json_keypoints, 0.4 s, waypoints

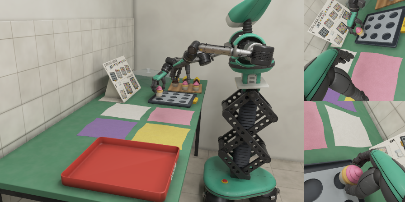R 585 91 82, 0 0 -100, 73 69 0, 43, tips 15 16 124, 24 75 126, 7 74 125, -10 42 59, -22 41 54. L 396 371 233, -1 1 -100, -70 72 1, 96, tips 15 12 123, 21 -106 124, 4 -106 125, -13 -107 122, -28 -104 102. Base. Camera 241 1885 585, 20 -93 -30, -98 -22 2
{"right": {"points": [584.9, 91.8, 202.1, 561.9, 69.7, 82.2, 607.9, 113.2, 82.0], "thumb": [15.2, 16.0, 124.2], "index": [24.2, 74.9, 125.8], "middle": [6.7, 73.6, 125.5], "ring": [-9.8, 41.7, 58.7], "little": [-21.7, 40.9, 53.6]}, "left": {"points": [396.7, 369.8, 353.4, 355.7, 412.2, 233.8, 436.5, 328.9, 232.9], "thumb": [15.1, 12.0, 123.1], "index": [21.1, -105.7, 124.2], "middle": [4.0, -106.3, 125.3], "ring": [-12.5, -106.8, 121.6], "little": [-28.1, -104.4, 102.2]}, "base": [0.0, 0.0, 0.000]}

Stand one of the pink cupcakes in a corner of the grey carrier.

{"right": {"points": [584.5, 90.6, 185.5, 567.3, 74.0, 65.4, 602.4, 107.2, 65.6], "thumb": [15.3, 21.1, 123.9], "index": [24.0, 72.0, 125.5], "middle": [6.6, 70.3, 124.6], "ring": [-9.9, 41.2, 59.3], "little": [-21.4, 40.9, 53.6]}, "left": {"points": [396.6, 369.5, 353.5, 355.6, 411.9, 234.0, 436.4, 328.7, 233.0]}, "base": [0.0, 0.1, 0.000]}
